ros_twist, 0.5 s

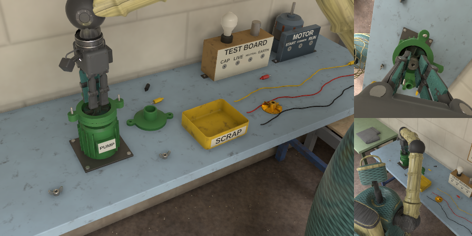R 745 220 961, 0 0 -100, 96 -27 0, 22. Camera 108 717 1519, 47 -63 -62, -78 -63 5

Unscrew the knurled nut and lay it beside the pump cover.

twist: {linear: {x: 0.000, y: -0.002, z: 0.000}, angular: {x: 0.01, y: -0.01, z: 2.13}}
gripper: {position: 0.012}
